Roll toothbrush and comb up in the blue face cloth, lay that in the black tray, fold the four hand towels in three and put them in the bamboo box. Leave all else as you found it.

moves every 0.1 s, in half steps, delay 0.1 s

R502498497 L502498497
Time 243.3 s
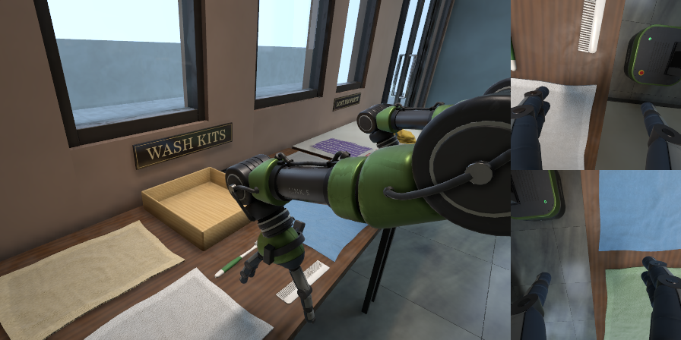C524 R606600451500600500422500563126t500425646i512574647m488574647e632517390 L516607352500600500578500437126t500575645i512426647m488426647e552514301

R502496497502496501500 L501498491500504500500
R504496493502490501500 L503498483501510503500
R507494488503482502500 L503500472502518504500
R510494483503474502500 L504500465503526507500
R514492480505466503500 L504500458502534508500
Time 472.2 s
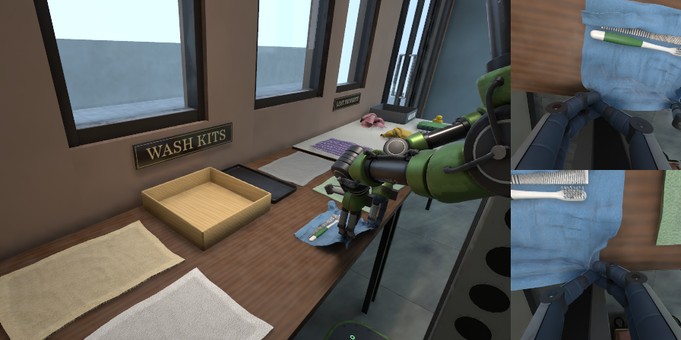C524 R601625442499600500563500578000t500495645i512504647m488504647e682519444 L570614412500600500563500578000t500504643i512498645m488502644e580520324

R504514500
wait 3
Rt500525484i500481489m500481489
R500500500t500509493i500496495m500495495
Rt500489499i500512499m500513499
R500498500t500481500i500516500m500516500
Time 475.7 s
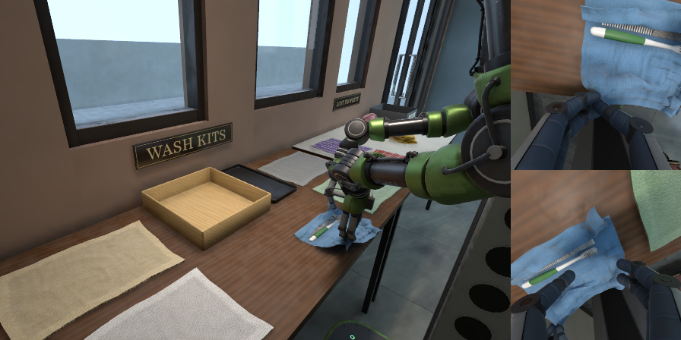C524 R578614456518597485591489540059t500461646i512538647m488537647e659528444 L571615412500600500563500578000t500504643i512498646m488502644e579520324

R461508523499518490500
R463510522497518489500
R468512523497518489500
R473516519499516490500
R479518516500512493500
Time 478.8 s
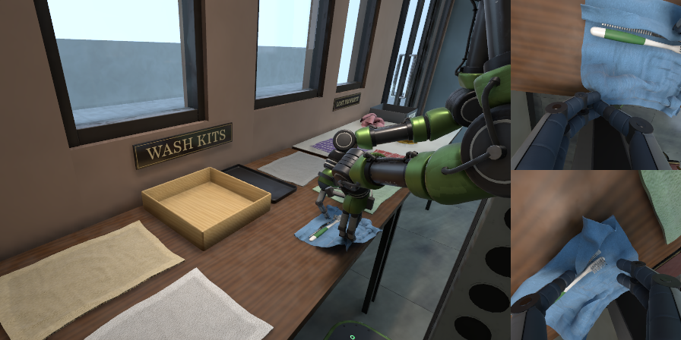C524 R575624456526594478595478522059t500461646i512538647m488537647e651530447 L571615412500600500563500578000t500504643i512498646m488502644e580520324

R515498486
R514498488
R512500488
R509498489
R506500494
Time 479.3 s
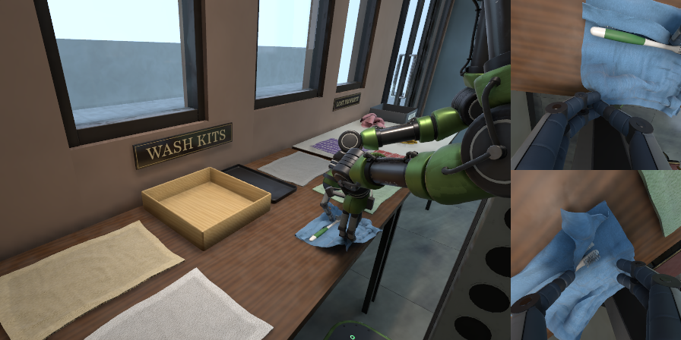C524 R579623452526594478595478522059t500461646i512538647m488537647e655529447 L571615412500600500563500578000t500504643i512498646m488502644e580520324

hold
hold
hold
R500498500
hold
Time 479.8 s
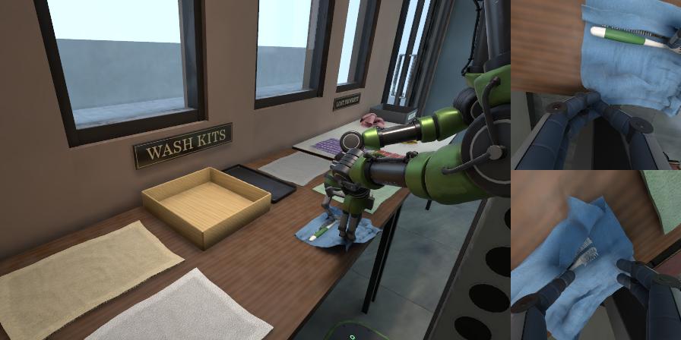C524 R579623452526594478595478522059t500461646i512538647m488537647e655529447 L571615412500600500563500578000t500504643i512498646m488502644e580520324

hold
R500496500
R498490499499500497500 L501500498501498503500
R497486498
R493482496499500497500 L501500498502500504500
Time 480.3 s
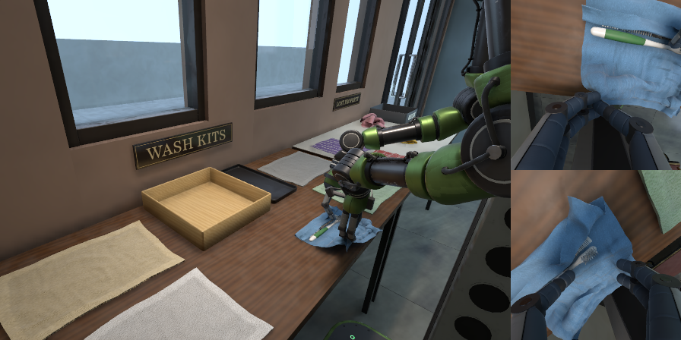C524 R579622452527594478595478522059t500461646i512538647m488537647e656529447 L571615411500600500563500578000t500504643i512498646m488502644e579520324

R488482493498500496500 L502498501502500504500
R479482488498500496500 L502498501504500505500
R466484482496500495500 L502498501504500505500
R454486475496500495500 L501500498506500506500
R440490471496500495500 L501500498505500508500
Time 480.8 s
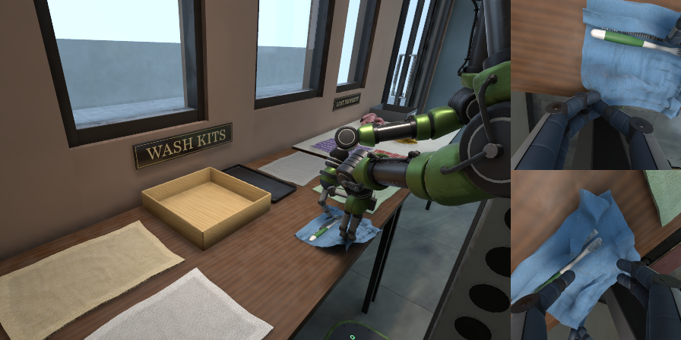C524 R573618449530592476594475522059t500461646i512538647m488537647e651530449 L571615411496600503563500578000t500504643i512498646m488502644e577519321

R433492467496500495500 L501500498507500509500
R428494464496500495500 L500500500507500509500
R426494463494500494500 L501500498506500506500
R427494461494500494500 L503500499506500506500t500478486
R429494463494500494500 L503500499506500506500
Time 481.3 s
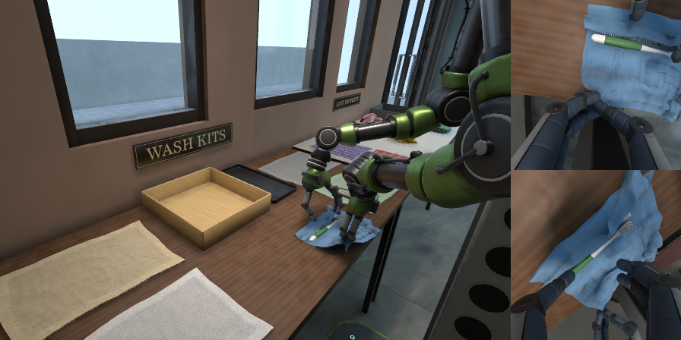C524 R559617442534590474593472523059t500461646i512538647m488537647e639531451 L571615411491599507563500578000t500504643i512498646m488502644e574518319

R433496465496500495500 L502500501507500509500
R439500466 L502500501505500508500
R448506467497502498500 L503498499504500505500
R458512468
R467518469
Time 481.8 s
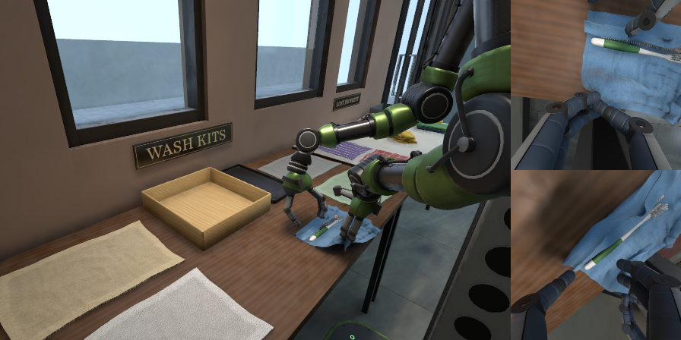C524 R544617433537588471592469524059t500461646i512538647m488537647e620529452 L571615411487598511562500578000t500504643i512498646m488502644e569517317

R476522474 L503500499
R484522479
R490522485
R495522492
R499520497
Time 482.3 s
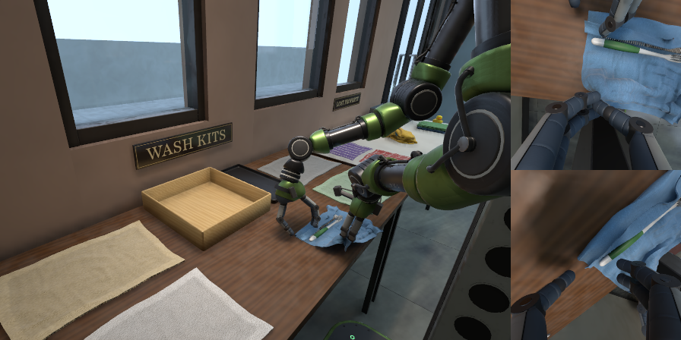C524 R541622429537588470592469524059t500461646i512538647m488537647e613527451 L571615411486598511562500578000t500504643i512498646m488502644e569517317

R503516499
R504512500
R504508500
hold
hold
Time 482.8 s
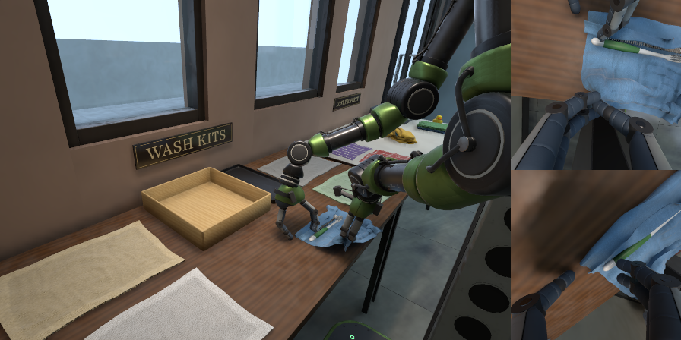C524 R541625429536588470592470524059t500461646i512538647m488537647e611527451 L571615411487598511562500578000t500504643i512498646m488502644e569517317

hold
Rt500499500
hold
hold
L504500500
hold
hold
L502498501
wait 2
R504500500t500499500
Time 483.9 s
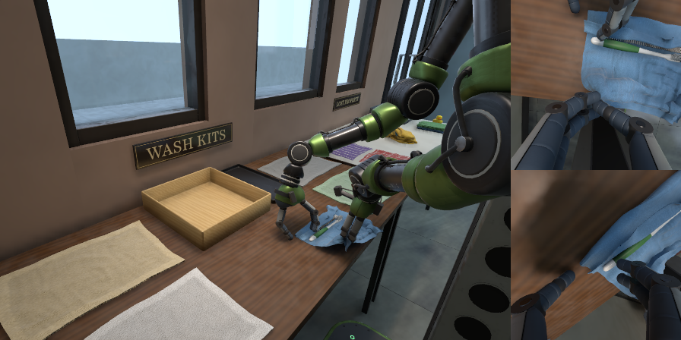C524 R541625429536588470592470524059t500461646i512538647m488537647e611527451 L571615411487598511562500578000t500504643i512498646m488502644e568517317

R509498501
R515498502
R521498503
R523498504
R526496504
R527496502
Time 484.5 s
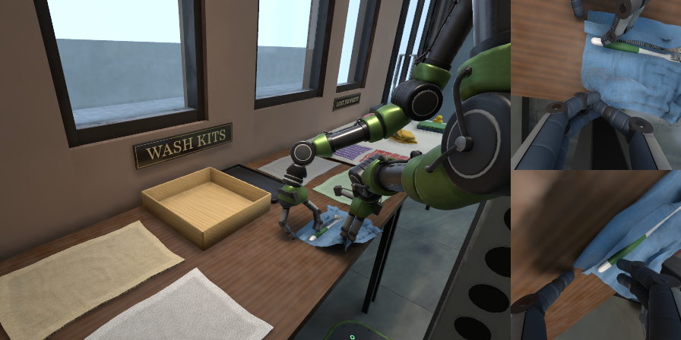C524 R544625429536588470592470524060t500460646i512538647m488537647e614528451 L571615411487598511562500578000t500504643i512498646m488502644e568517317

R525494501
R525494501
R524494503
R526494504
R526492504
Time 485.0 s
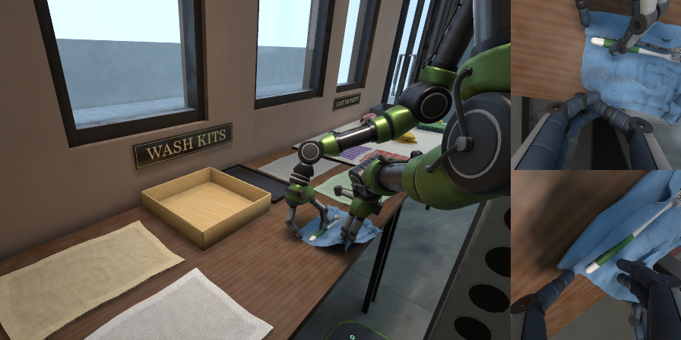C524 R549624430536588470592470524060t500460646i512538647m488537647e622529451 L571615411487598511562500578000t500504643i512498646m488502644e568517317

R526492504
R525492505
R522492506
R524492507
R522494511
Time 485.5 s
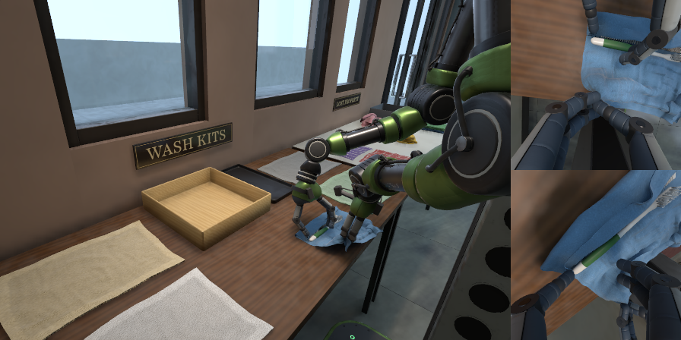C524 R554622431536588470592470524060t500460646i512538647m488537647e629530452 L571615411487598511562500578000t500504643i512498646m488502644e568517317

R521494512
R520496514
R516496512
R514498511
R509498508
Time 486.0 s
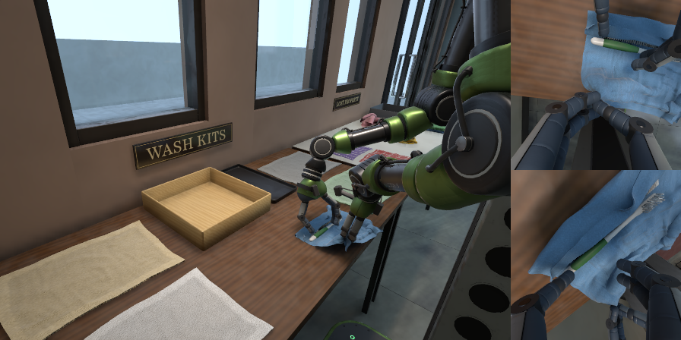C524 R558621433536588470592470524060t500460646i512538647m488537647e632530452 L571615411487598511562500578000t500504643i512498646m488502644e568517317

hold
hold
R503500499
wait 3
R503496507501498503500t500502500i500498500m500498500 L503502499498500499500
R504492512502494504500t500510500i500490500m500490500 L503506499
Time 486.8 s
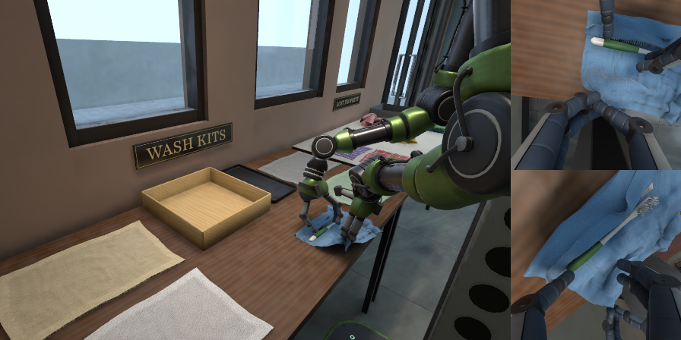C524 R559621434537588470592470524060t500460646i512538647m488537647e633530452 L571615411487598511562500578000t500504643i512498646m488502644e568517317

R507488520502492508500t500512500i500488500m500488500 L504510498497500498500
R509486524503488511500t500512500i500488500m500488500 L504510498496500495500
R511484528502486513500t500503499i500498499m500498499 L505512496496500495500
R512484530503486514500t500512497i500490498m500491498 L505514496495500492500
R513484536503484514500t500503500i500498500m500498500 L506516494494500494500
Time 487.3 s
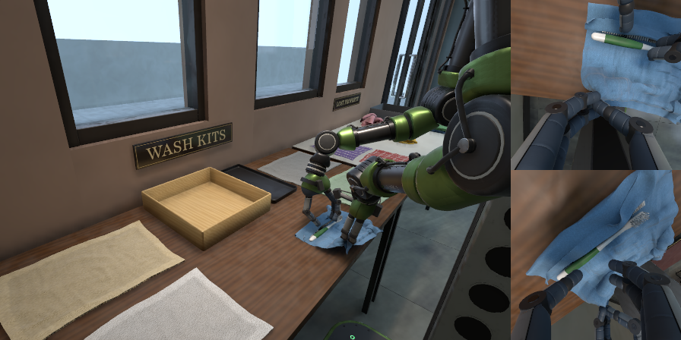C524 R560619438533591474592475529036t500473646i512526647m488526647e638531452 L571617411489599509562500578000t500504643i512498646m488502644e570517318

R513484540503484514500t500512497i500491498m500491498 L503514495494500494500
R516488544505482515500t500500501i500499501m500499501 L503514495494500494500
R518492548506478517500t500506498i500495499m500495499 L502514497
R519496553508476518500t500513495i500488497m500489497 L504512498496500495500
R521498559508474518500t500497502i500501501m500501501 L501510498496500495500
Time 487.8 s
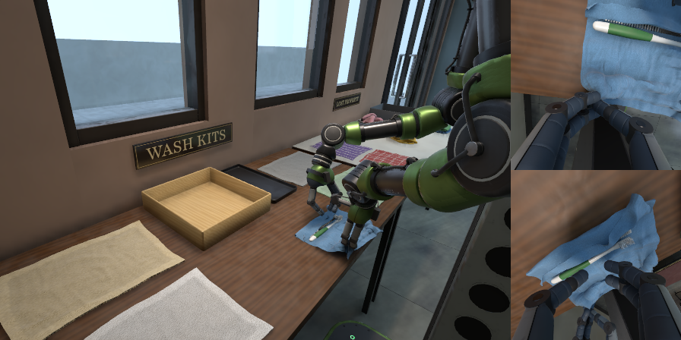C524 R563616447525595481590484541022t500481644i512520646m488520646e644530450 L572620410493600505562500578000t500504643i512498646m488502644e573519321

R521500562509474517500t500493503 L501510498496500495500
R521502562509474517500 L501510498498500496500
R521502562509472517500i500504501 L502510497498500496500
R521504562508472518500 L502510497496500495500
R521504559508472518500 L501512498496500495500
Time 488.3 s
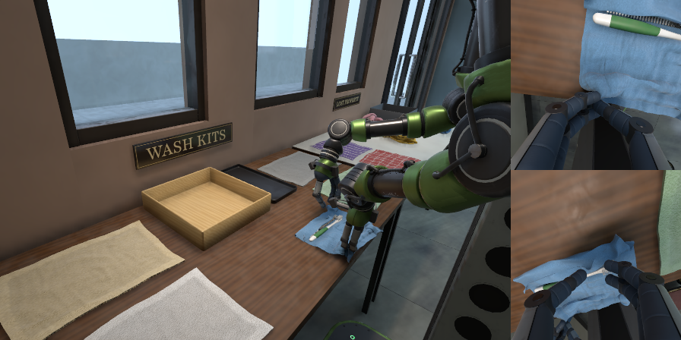C524 R567616461515598490582493557025t500478645i512520647m488521647e649530448 L572623409497600502563500578000t500504643i512498646m488502644e575520323

R520506556509474517500 L501512498496500495500
R516508547508478514500 L501510498
R516512540508482510500 L501508498
R512516530507484504500 L501508498
R509518524508486502500 L501508498
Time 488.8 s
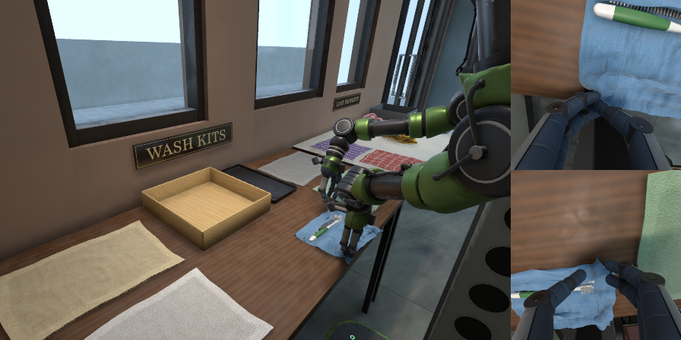C524 R571618473503600498569499572026t500477646i512521647m488521647e649530445 L572625409500600500563500578000t500504643i512498646m488502644e577521325

R508518518506488501500 L501508498
R507518516506490501500 L500506500
R507516511 L500506500
R507512509503496502500
R504508505502496501500
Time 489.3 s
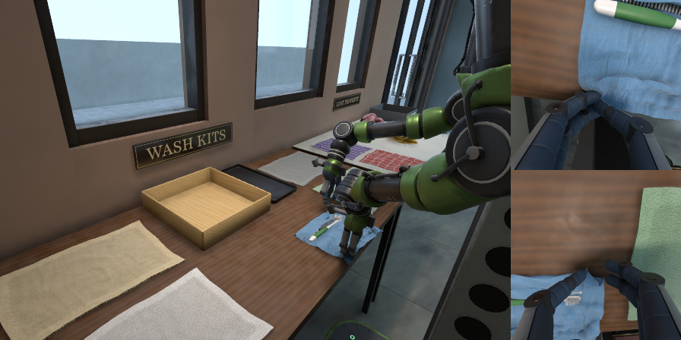C524 R572622477502600502564497577026t500477646i512521647m488521647e647530445 L572627409500600500562500578000t500504643i512498646m488502644e577521326

hold
L500500500
hold
R500498500
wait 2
R504502498 Lt500481489i500516491m500513492
R507504497 Lt500495496i500503496m500499497
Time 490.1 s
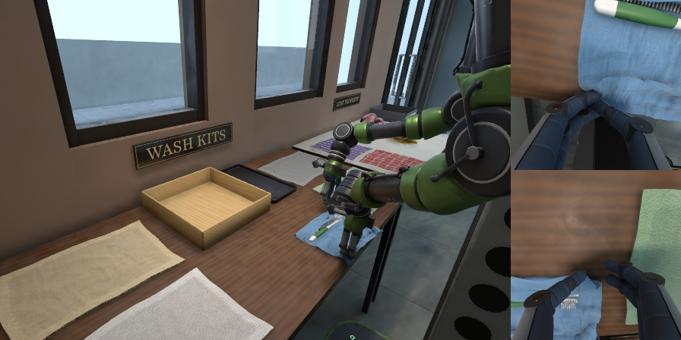C524 R573623478502600503562496578026t500477646i512521647m488521647e647530446 L572627409500600500562500578000t500504643i512498646m488502644e577521326

R509506496 L501498498t500512501i500487500m500484501
R509506496 Lt500519503i500483501m500480502
R508506495 L501496498i500482503m500481503
R508508495 L501496498i500488502
R505508496 L501494498
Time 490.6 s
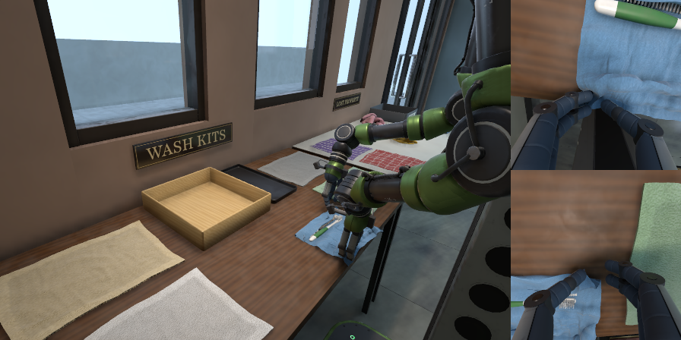C524 R574624477502600503562496578026t500477646i512521647m488521647e648530445 L572627408500600500562500578021t500520645i512482646m488482646e577521326

R505510496 L499492497
R504510498 L498484499i500499500
R504510498 L495476501
R503510499 L493468503
R501510498 L491466504
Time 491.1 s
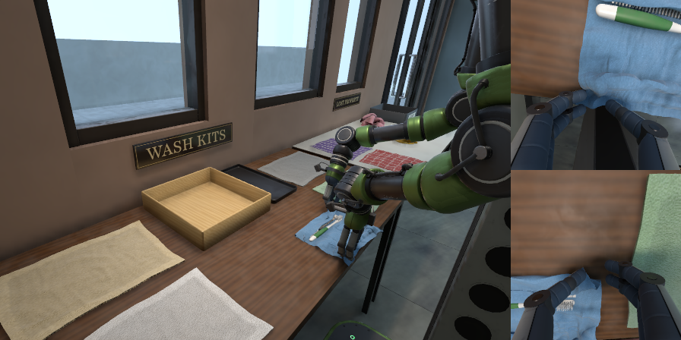C524 R575626476502600503562496578026t500477646i512521647m488521647e648530445 L572624408500600500563500578027t500523645i512478647m488479647e578520325

R500506500 L493474503
hold
hold
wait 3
R503502499
hold
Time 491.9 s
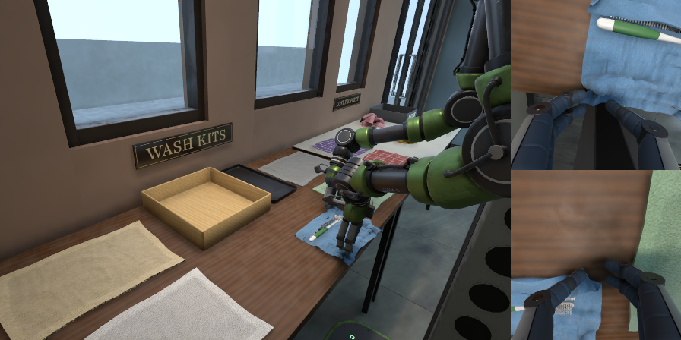C524 R575628476502600503562496578026t500477646i512521647m488521647e647530445 L571620409500600500563500578027t500523645i512478647m488479647e580520324

hold
R500502500
hold
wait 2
R498500503
R495500509
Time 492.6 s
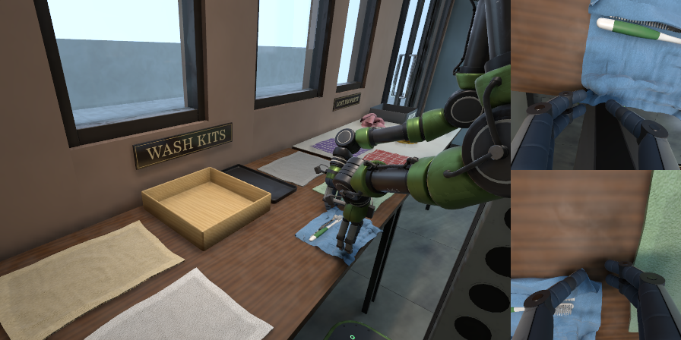C524 R575628476502600503562497578026t500478645i512521647m488521647e647530446 L571620409500600500563500578027t500523645i512478647m488479647e580520324

R492500514
R490502517
R489500519
R490500517
R490500517
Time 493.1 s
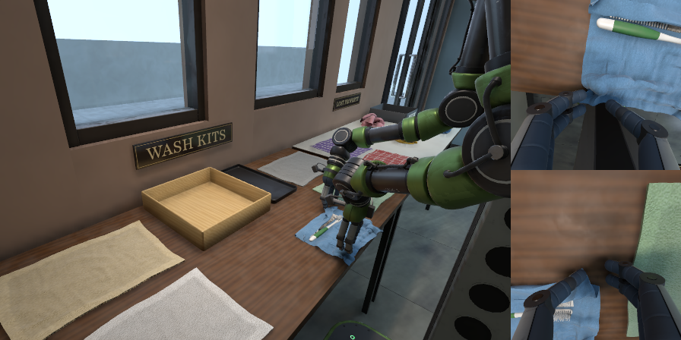C524 R573628480502600503562497578026t500478645i512521647m488521647e644530447 L571620409500600500563500578027t500523645i512478647m488479647e580520324

R488500516
R490500517
R490502517
R490500517
R489500519
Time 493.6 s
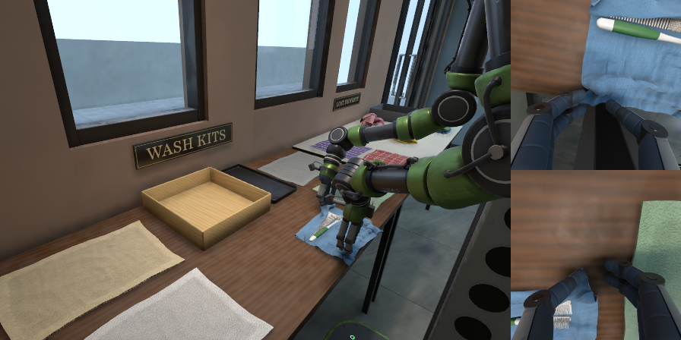C524 R570628484502600503562497578026t500478645i512521647m488521647e640531450 L571620409500600500563500578027t500523645i512478647m488479647e580520324

R490500517
R490500517
R487500518
R487500518t500499500
R490500517
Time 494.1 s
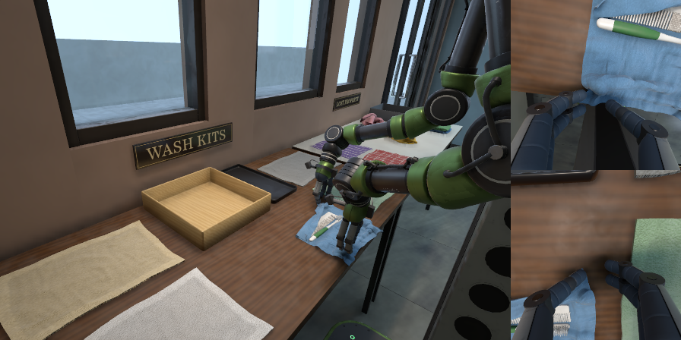C524 R568628487502600503562497578026t500478645i512521647m488521647e638531452 L571620409500600500563500578027t500523645i512478647m488479647e580520324

R490500517
R490500517
R490500517
R492500514
hold
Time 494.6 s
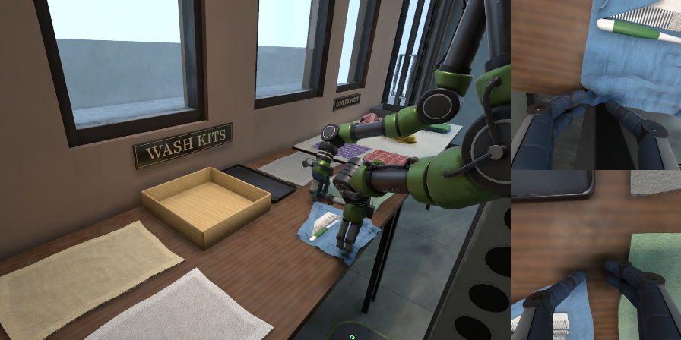C524 R565628491502600503562497578027t500477645i512521647m488521647e634530455 L571620409500600500563500578027t500523645i512478647m488479647e580520324

hold
hold
Rt500501500 L497496510
L489494522
L482492534497500501500
L479490543
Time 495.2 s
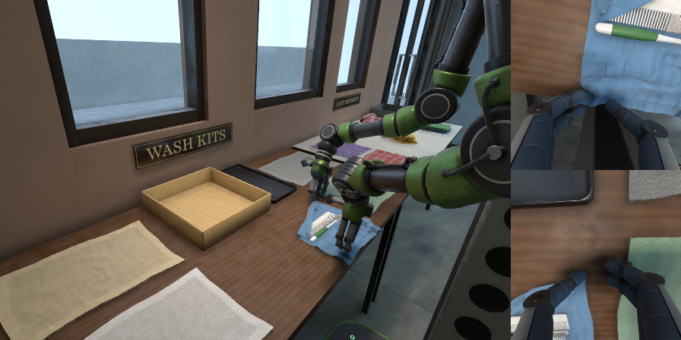C524 R565628492502600503562496578026t500477645i512521647m488521647e633530456 L570619410500600500562500578027t500523645i512478647m488479647e580520325

L475488550
L473488556499502502500
Rt500500501 L471490560498502503500
L469492563
L469496568497500501500
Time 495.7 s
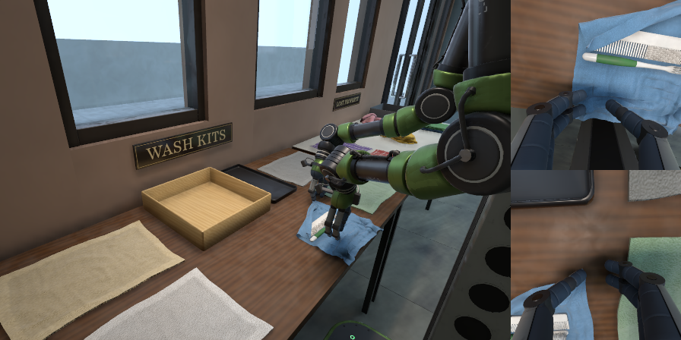C524 R565628492502600503562497578026t500478646i512521647m488521647e633530456 L563617423498600498563503577027t500523645i512478647m488479647e578525337

L468500574
L468504577
L470506578
L470508578
Rt500499500 L470510578
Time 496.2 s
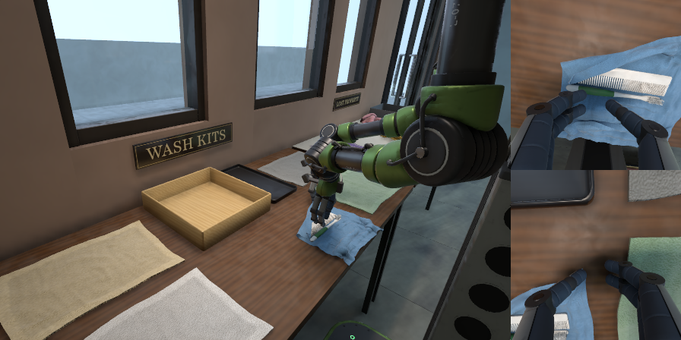C524 R565628492502600503562497578026t500478646i512521647m488521647e633530456 L556617439498600497563503577027t500523645i512478647m488479647e573530353

Rt500499499 L472510574
L473512568
L477514558
L481516547
L489520531
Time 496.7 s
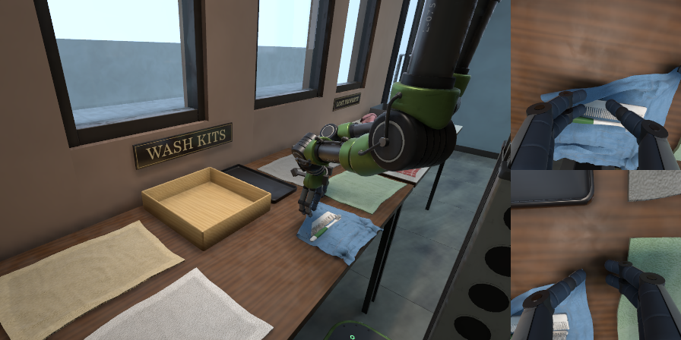C524 R565628492502600503562497578027t500477645i512521647m488521647e633530456 L550620455498600497563504578027t500523645i512478647m488479647e567531369

L494524518
L499524506
Rt500500501 L499522502
L501520498
L501516498
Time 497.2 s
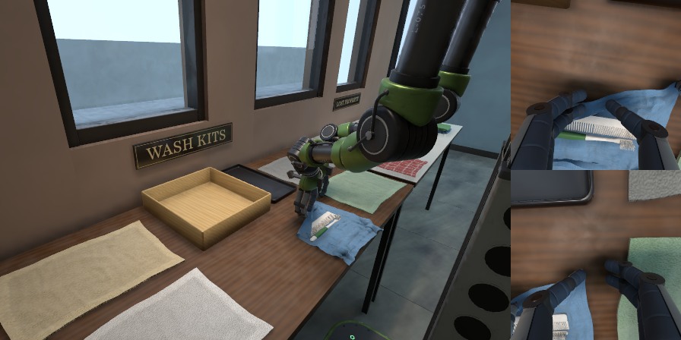C524 R565628492502600503562497578027t500477645i512521647m488521647e633530456 L549625458498600497563504577027t500523645i512478647m488479647e565530373

L501510498
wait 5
Rt500501500
hold
hold
hold
L499500497
hold
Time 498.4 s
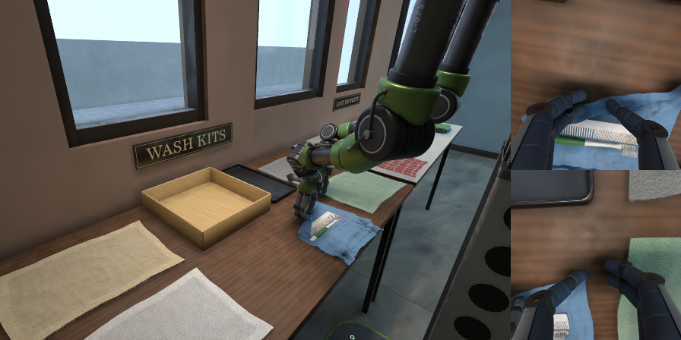C524 R565628492502600503562497578026t500478646i512521647m488521647e633530456 L549627458498600497563503578027t500523645i512478647m488479647e565530374

L501502498
hold
Rt500500499 L500502500
L501502498
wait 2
Rt500500501
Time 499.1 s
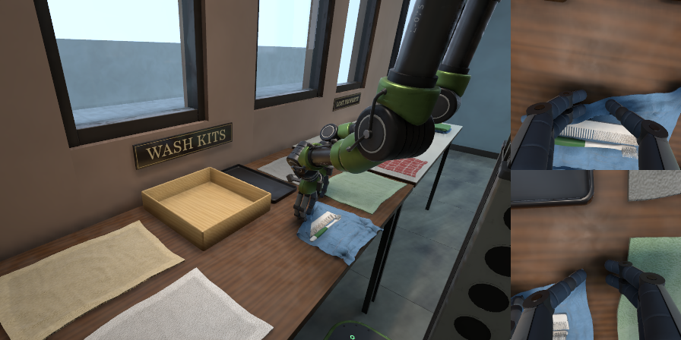C524 R565628492502600503562497578026t500478645i512521647m488521647e633530456 L549628458498600497563503578027t500522645i512478647m488479647e565530374

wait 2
L498502499
Rt500499500 L493502503
L488500504
L484500507
L484502507
L484502507
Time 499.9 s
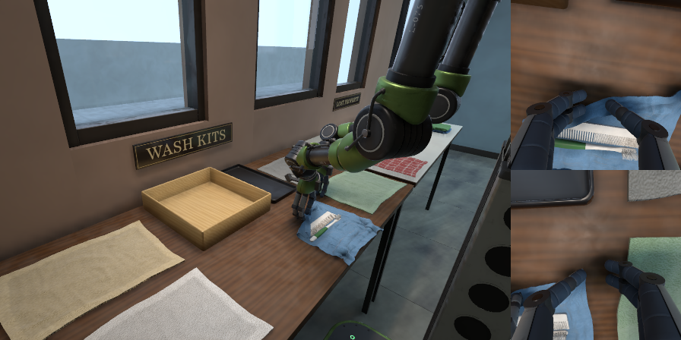C524 R565628492502600503562497578026t500478645i512521647m488521647e633530456 L547628459498600497563503577027t500522645i512478647m488479647e564530376

L485500505
L485500505t500501501
L485500505
L484500507
L484502507
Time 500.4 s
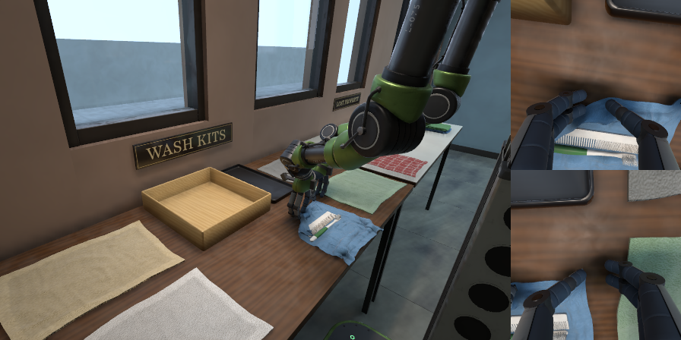C524 R565628492502600503562497578026t500477645i512521647m488521647e633530456 L544628460499600497563503577027t500522646i512478647m488479647e563530379

L484502507t500501500
Rt500499501 L485502505
L485500505
L488500504
hold
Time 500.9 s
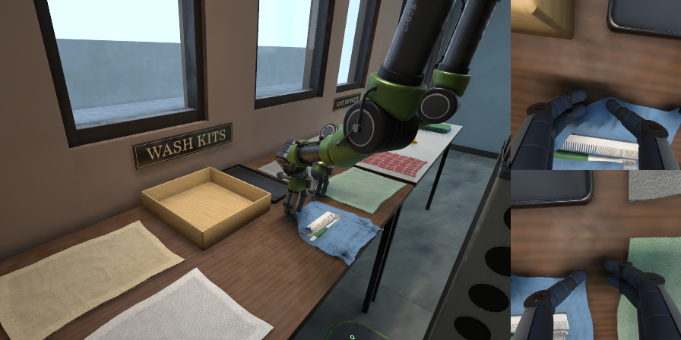C524 R565628492502600503562497578026t500477646i512521647m488521647e633530456 L540628462499600497563503577028t500523646i512478647m488479647e561529382

hold
hold
L499494497t500499500
L499490497
L499484495
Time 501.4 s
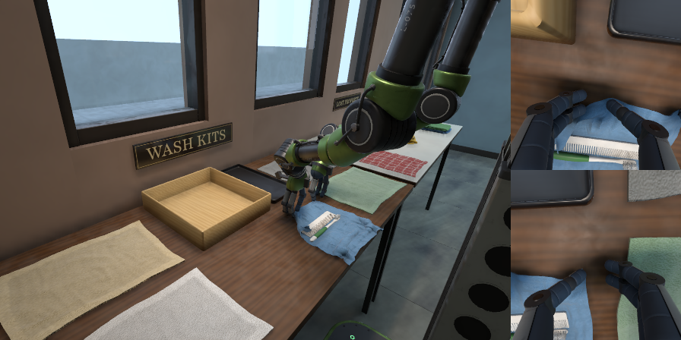C524 R565628492502600503562497578026t500477646i512521647m488521647e633530456 L539627462498600497563503577028t500523646i512478647m488479647e561529382

Rt500499500 L499482490501498503500
L499480483
L496480475
L493482465
L492484455
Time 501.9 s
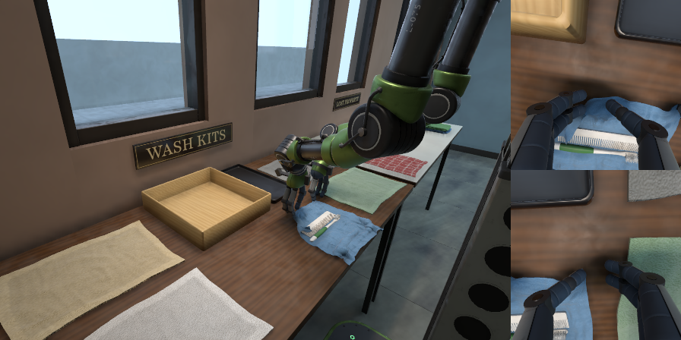C524 R565628492502600503562497578026t500477646i512521647m488521647e633530456 L538624459497600497562504578027t500523646i512478647m488479647e563530377

L491488453
L493490454
L492492458
L494492466
L497496477
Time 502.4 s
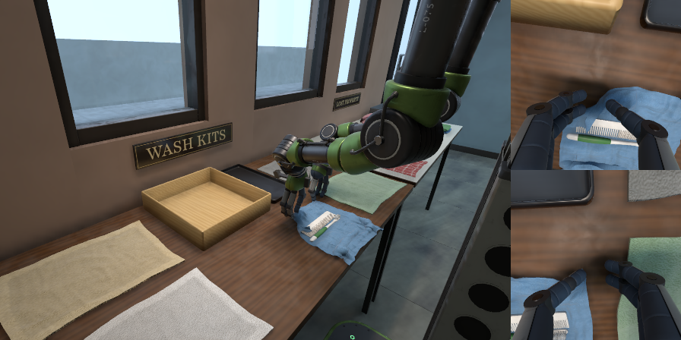C524 R565628492502600503562497578026t500477646i512521647m488521647e633530456 L536621450497600497562504578027t500523646i512478647m488479647e566531369

hold
Rt500500499
hold
hold
L507498500496502502500
Rt500500501 L515498502495504504500
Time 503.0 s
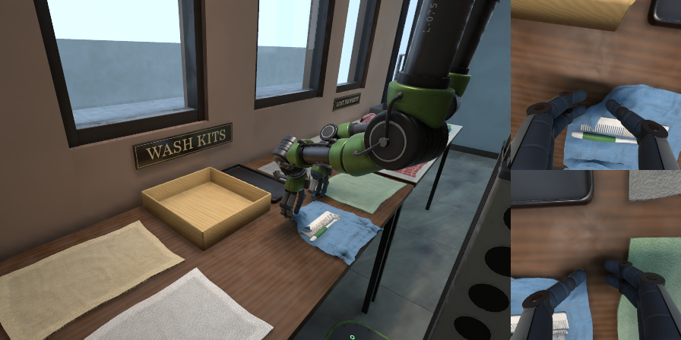C524 R565628492502600503562497578026t500477645i512521647m488521647e633530456 L536621448497600497562504578027t500523646i512478647m488479647e567531367

L523500504489506507500
L526500506485508510500
L529500506483510513500
L531500507483510513500
L530504504484508511500
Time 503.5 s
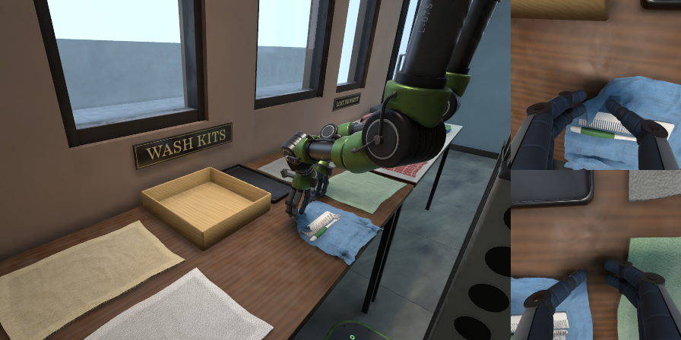C524 R565628492502600503562497578026t500478645i512521647m488521647e633530456 L541621449490599488566516573027t500523646i512478647m488479647e567531369

Rt500499500 L527508502488506509500
L520514498
L516516496
L511516493498500499500
L506514490
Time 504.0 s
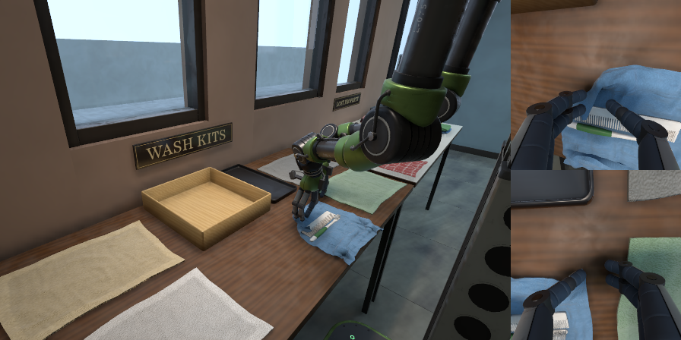C524 R565628492502600503562497578027t500477645i512521647m488521647e633530456 L546624449485597481568524570027t500523646i512478647m488479647e566530372

L499512486
L496508484
L491504480
L489502479
Rt500500501 L487500478
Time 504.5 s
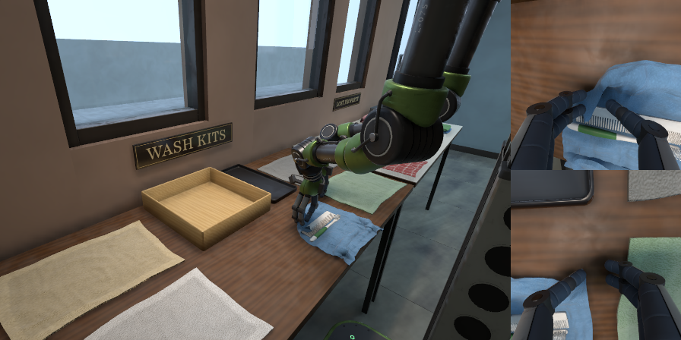C524 R565628492502600503562497578026t500477645i512521647m488521647e633530456 L545626446485597481567524570027t500523646i512478647m488479647e566531371

L486500477
L484500479
L483500481
L482500483
L482500483
